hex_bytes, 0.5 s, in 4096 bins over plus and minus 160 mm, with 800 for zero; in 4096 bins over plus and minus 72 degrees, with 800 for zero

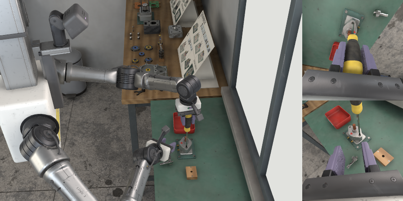R 27 1125 1119, 49 42 76, 84 0 -54, 36. L 112 1073 1212, 0 100 0, -98 0 -19, 29. Base. Camera 1280, -2 62 78, 100 4 0

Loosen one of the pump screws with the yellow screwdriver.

8008008008008008009CC8037FD77D7FF803B32FF9800800800
